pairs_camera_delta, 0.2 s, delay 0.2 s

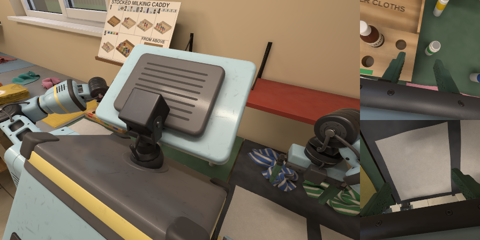R 319 185 464, -4 82 57, 86 32 -39, 110. L -277 -46 875, 26 40 88, 85 33 -40, 53. Base. Camera 607, 5 -82 -57

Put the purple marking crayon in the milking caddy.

R: position x=+0 y=+0 z=+0 | L: position x=+89 y=+27 z=-23 rotation rx=-0.2 ry=+3.0 rz=+2.1
